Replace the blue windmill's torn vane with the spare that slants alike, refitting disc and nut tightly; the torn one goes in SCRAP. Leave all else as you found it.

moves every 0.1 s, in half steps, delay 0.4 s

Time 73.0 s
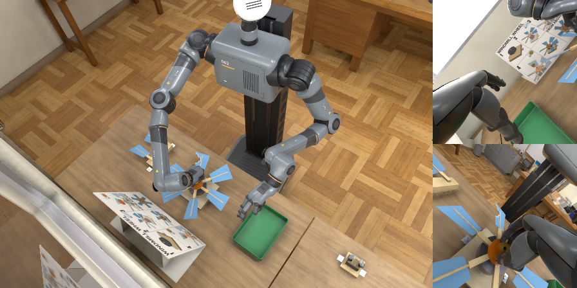C556 R443823415501600500529500596022t517528623i525566624m506566624r487540560e421750468 L505806371483591463575536556096t517513622i529394623m506393625r487459567e590794464

R504500502500400500500r500501499
R502500502500400500500
R501500504500398500500
R501500504500400500500
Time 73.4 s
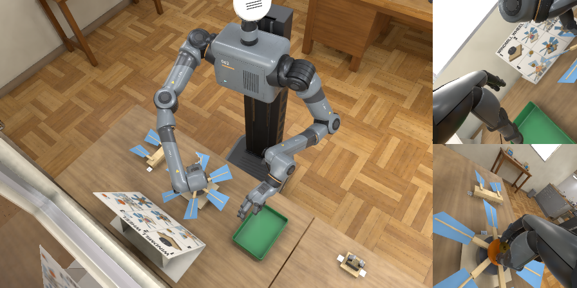C556 R443823414500600500455500589021t517528624i525566624m506566624r487541557e424743465 L505806370483591463575536556096t517513622i529394623m506393625r487459567e590794464

R501500504500400500500
R501500504498400500500
R501500504498400500500
R499500504500400498500
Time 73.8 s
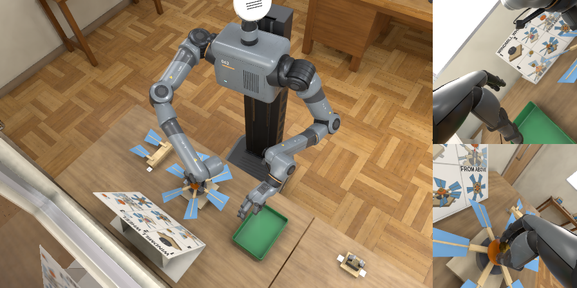C556 R444823414500600501409500541021t517528624i525566624m506566624r486542557e421736465 L505806371483591463575536556096t517513622i529394623m506393625r487459567e590794464

R499500504500400498500
R499498504500400500500
R499498504500398500500
R498500504498398498500
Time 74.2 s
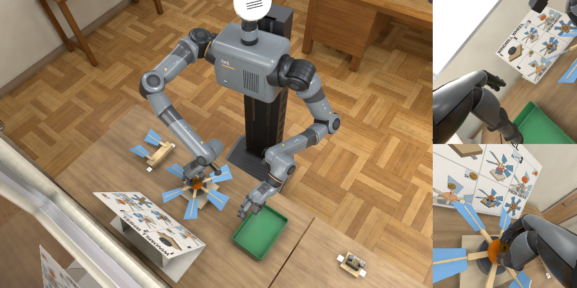C556 R444823415500600501409500459021t517528624i525566624m506566624r486542556e411723471 L505806371483591463575536556096t517513622i529394623m506393625r487459567e590794464

R498498504499400496500
R498498504500404498500e495454522
R500500502500416498500
R500498500500436498500
